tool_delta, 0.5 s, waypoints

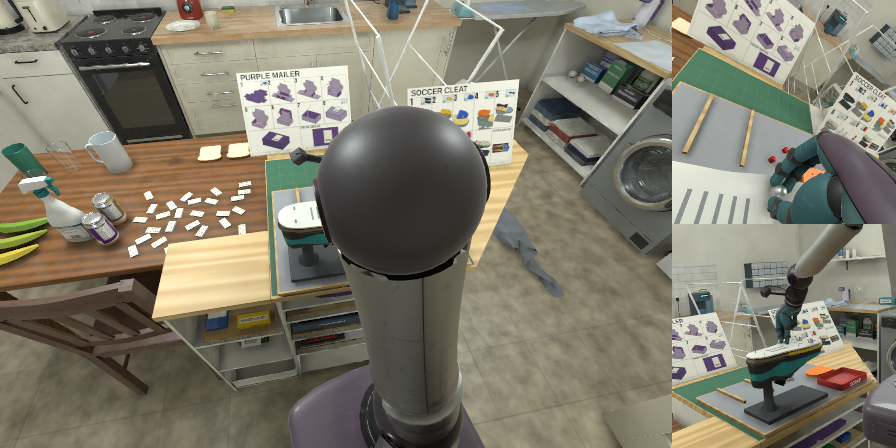R 28 525 544, -1 100 -1, 18 1 98, 9, tips 16 33 124, 24 56 125, 6 59 125, -9 41 57, -21 40 52. Base. Camera 754, 0 76 65, 100 0 0

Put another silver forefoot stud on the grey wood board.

R498500499499499427491t498511497i499495499m500494497r499501499l500500499 B500500500
